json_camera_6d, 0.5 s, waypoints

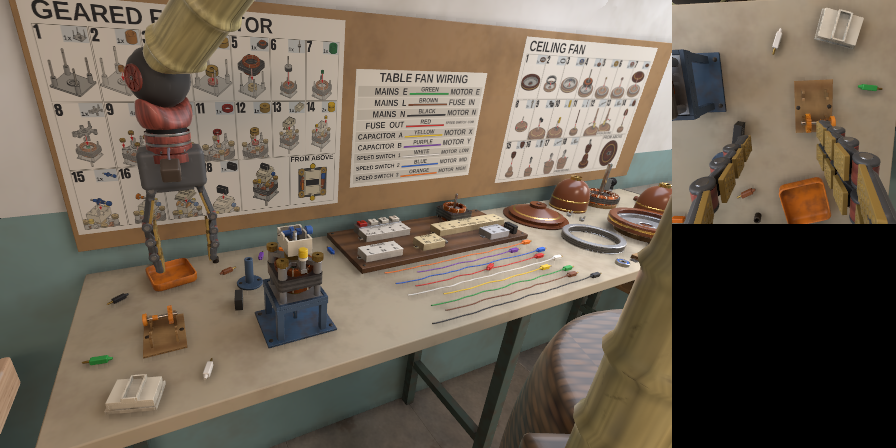R -255 49 628, -3 92 40, -91 14 -39, 70. Camera 459, 4 -91 -41
{"arm": {"position": [-0.255, 0.049, 0.628], "rotation": [0.412, 0.375, -0.831, -0.911, 0.143, -0.387], "gripper": 0.070}}

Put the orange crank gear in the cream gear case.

{"arm": {"position": [-0.315, 0.126, 0.649], "rotation": [0.412, 0.382, -0.827, -0.911, 0.133, -0.392], "gripper": 0.070}}
